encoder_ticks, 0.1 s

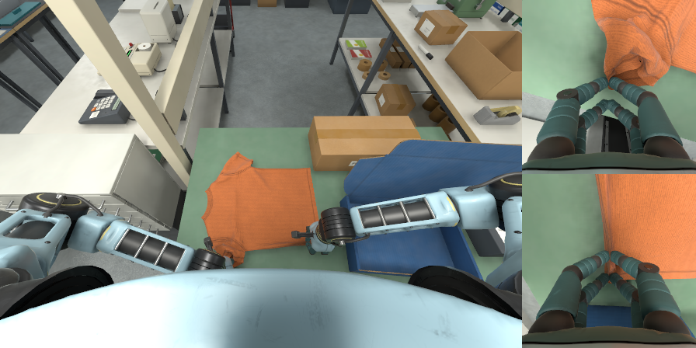R joints 64 53 -122 128 -140 63 -88, 238 -177 29, 0 1 -100, 100 0 0, 0, tips 19 -5 132, 19 8 133, -19 8 133, -19 -7 132. L joints 46 41 -118 133 -155 80 40, 144 115 33, 0 0 -100, 37 -93 0, 0, tips 19 7 132, 19 -8 131, -19 -6 131, -19 4 131. Torso joints 811. Base. Head 0 60. Camera 119 0 694, 50 0 -87, 0 -100 0
2774,2653,660,3507,450,2767,1051,0,19,-5,132,19,8,133,-19,8,133,-19,-7,132,2569,2519,708,3563,285,2954,2498,0,19,7,132,19,-8,131,-19,-6,131,-19,4,131,811,0,0,2048,2048,2732

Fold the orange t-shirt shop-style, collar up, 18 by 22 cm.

2779,2649,663,3505,466,2774,1046,0,19,21,115,19,-30,105,-19,-31,104,-19,30,104,2566,2525,719,3573,290,2963,2520,0,19,-19,116,19,27,106,-19,28,106,-19,-28,106,811,0,0,2048,2047,2732
